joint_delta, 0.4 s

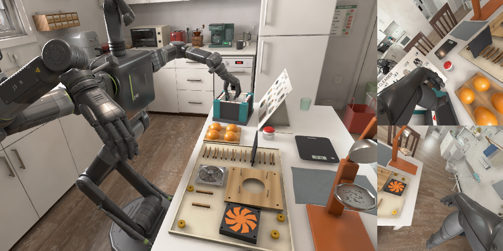R joints 90 108 -51 129 90 -92 41, 275 -456 1160, 0 0 -100, 94 -35 0, 96, tips 15 -12 123, 21 106 124, 4 106 125, -13 107 122, -28 104 102. L joints 103 90 -107 121 66 -52 35, 410 387 964, 1 1 -100, -100 8 -1, 20, tips 15 -29 125, 24 -64 125, 6 -64 126, -10 -40 66, -21 -39 60. Torso joints 308. Base. Camera 600 -840 1452, -31 83 -47, 95 32 -6

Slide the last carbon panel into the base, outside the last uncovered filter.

R501501501500501500499500 L495302477485399449756501t500500500i500500500m500500500r500499499l500500500 B500500500
